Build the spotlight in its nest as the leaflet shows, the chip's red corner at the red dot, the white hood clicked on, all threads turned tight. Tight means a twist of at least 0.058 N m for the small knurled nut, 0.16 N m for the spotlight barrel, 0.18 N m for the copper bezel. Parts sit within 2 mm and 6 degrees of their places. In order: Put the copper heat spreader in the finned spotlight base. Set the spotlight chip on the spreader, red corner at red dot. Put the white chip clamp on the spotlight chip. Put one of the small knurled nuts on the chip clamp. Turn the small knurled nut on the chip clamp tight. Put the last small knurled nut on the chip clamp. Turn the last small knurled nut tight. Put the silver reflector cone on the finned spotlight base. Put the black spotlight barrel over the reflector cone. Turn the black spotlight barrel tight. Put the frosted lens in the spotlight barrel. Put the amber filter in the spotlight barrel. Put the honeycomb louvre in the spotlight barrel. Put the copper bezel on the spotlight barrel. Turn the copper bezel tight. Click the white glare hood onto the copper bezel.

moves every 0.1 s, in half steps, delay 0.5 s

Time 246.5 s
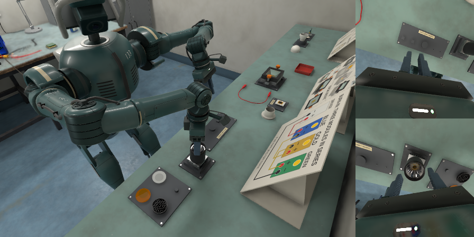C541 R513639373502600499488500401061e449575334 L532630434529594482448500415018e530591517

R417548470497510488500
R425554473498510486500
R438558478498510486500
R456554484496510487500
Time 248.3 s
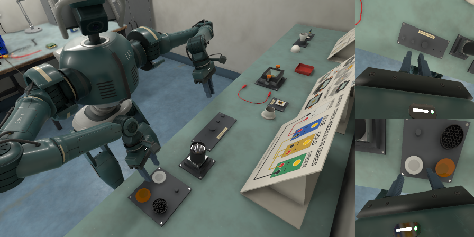C541 R474658358530595490468500405060e410581311 L532630434529594482448500415018e530591517

R504512499
R502508500
hold
R500500500
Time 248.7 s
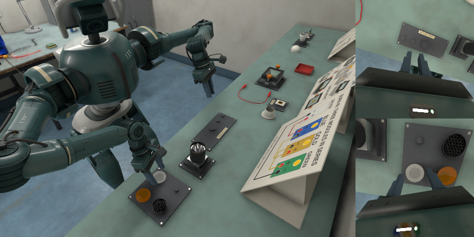C541 R479661356530595490468500405060e413582311 L532630434529594482448500415018e530590517

R500500500500500500487
hold
hold
hold
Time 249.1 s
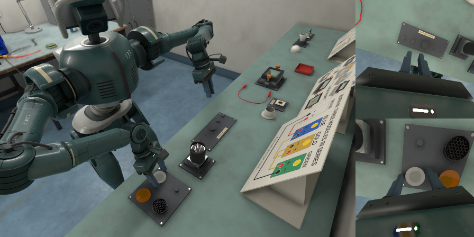C541 R481663356531595490468500405060e415583311 L532630434529594482448500415018e530590517

hold
R500500500500500500497
hold
hold
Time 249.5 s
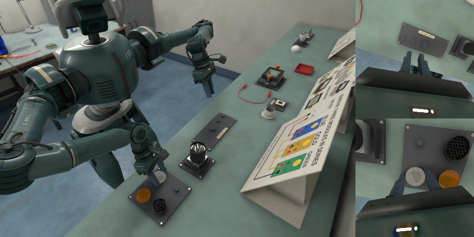C541 R481663355531595490468500405050e415584312 L532630434529594482448500415018e530590517

R500478500
R505456505
R524438517500496500500
R542428531500490502500
R559430546500486502500e555458529
R566442554502484500500e562462536
R566456552502482500500
R559468546500482500500
